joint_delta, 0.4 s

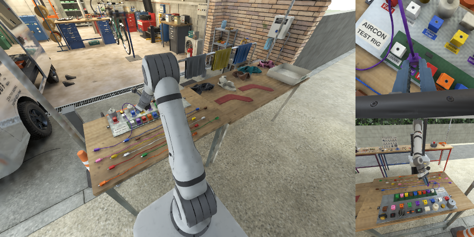R joints 11 36 99 51 30 -91, 707 -33 123, 46 31 -83, 61 -79 4, 12. Torso joints 523. Base. Camera -7 106 708, 60 -39 -70, -54 -84 0

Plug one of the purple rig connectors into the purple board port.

R498540510654482376488 B500500500
